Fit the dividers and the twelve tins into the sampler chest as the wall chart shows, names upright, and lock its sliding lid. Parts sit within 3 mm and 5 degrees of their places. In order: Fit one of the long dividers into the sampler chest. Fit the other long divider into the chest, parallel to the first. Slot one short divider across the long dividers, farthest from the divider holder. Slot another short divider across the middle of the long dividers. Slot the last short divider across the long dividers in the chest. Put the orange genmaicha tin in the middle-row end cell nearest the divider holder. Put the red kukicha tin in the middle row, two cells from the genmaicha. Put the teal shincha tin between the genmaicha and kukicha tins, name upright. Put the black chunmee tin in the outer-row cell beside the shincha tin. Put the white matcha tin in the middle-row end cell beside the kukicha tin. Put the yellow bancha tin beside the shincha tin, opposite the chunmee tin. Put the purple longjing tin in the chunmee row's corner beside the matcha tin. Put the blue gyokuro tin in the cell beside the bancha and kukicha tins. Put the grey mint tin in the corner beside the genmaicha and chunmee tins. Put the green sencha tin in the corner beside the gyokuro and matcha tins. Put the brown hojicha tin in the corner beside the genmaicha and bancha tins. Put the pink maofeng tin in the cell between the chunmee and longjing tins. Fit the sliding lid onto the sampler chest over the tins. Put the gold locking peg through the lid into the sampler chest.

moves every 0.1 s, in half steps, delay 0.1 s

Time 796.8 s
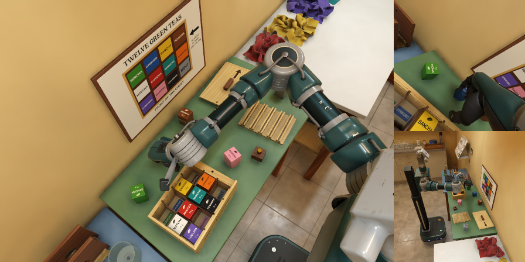C558 R455693342503600508410499543036t515511624i515582626m506544574r491540566l479539559e541629374

R459530600491494508500
R473538564493496505500
R485532535496498504500
R494518510
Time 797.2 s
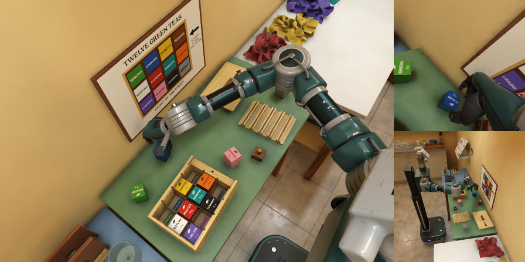C558 R447699360499600501408499540036t515511624i515582626m506544574r491540566l479539559e548635378

hold
hold
hold
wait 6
R501498496
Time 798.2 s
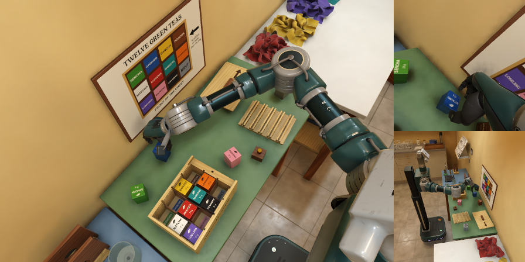C558 R447701361498600501408498539036t515511624i515582626m506544574r491540566l479539559e548636378

hold
hold
R500498497
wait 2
R500504497
R500512500
R500524500
R501532499t500503500i500497500
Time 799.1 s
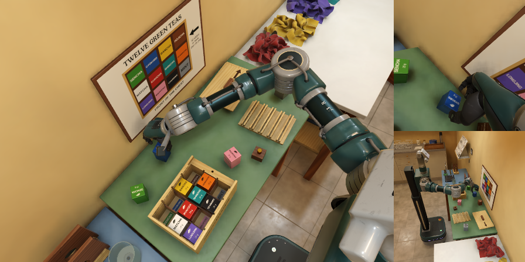C558 R447702361498600501408498539036t515511624i515582626m506544574r491540566l479539559e548637378

R500530497t500505500i500495500
R500518497i500495500
R500508497t500504500i501494500
Rt499504500i500494500
